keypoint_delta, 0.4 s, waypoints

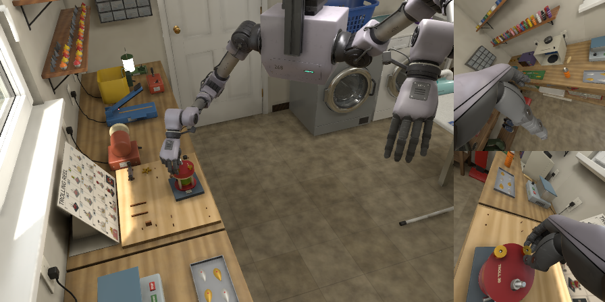R -281 973 1223, 0 100 1, -22 1 -98, 12, tips 11 34 123, 22 63 125, 5 58 123, -11 40 59, -27 39 53. L 347 492 682, 0 100 0, 48 0 88, 96, tips 15 12 123, 26 -105 124, 5 -106 125, -16 -106 122, -40 -102 103. Base. Camera 1127, -4 59 81, 100 7 0

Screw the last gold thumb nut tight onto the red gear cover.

R500499499510500477488500521t510519494i499487496m500496499r500501498l500501498 L500500500500499499500499499 B500500500
